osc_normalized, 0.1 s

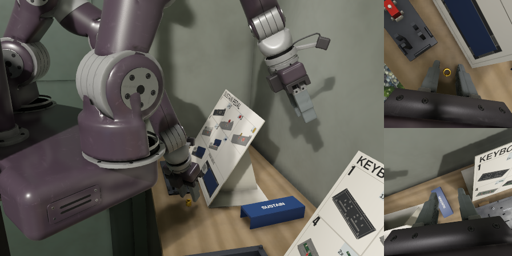R 476 -311 325, 32 -35 -88, -73 -69 1, 40. L 394 -32 36, 39 6 -92, 16 -99 0, 34. Base. Camera -217 -582 522, 71 63 -32, 67 -74 1

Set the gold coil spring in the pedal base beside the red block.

[0.000, 0.000, 0.000, 0.000, 0.000, 0.000, 0.15, 0.000, -0.001, -0.027, 0.000, 0.000, 0.000, 0.28, 0.000, 0.000, 0.000]
